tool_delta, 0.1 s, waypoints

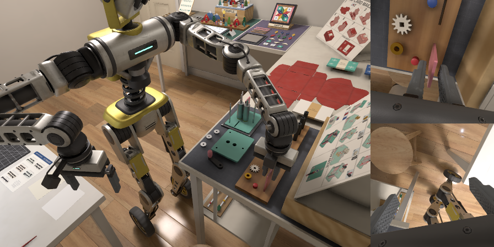R -284 519 371, 0 100 0, -99 0 12, 110. L 220 627 463, 0 100 0, 79 0 -61, 20. Base. Camera 715, -5 65 76, 100 8 0

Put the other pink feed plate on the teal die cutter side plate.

R500500499500500499500 L501499499499500500480 B500500500
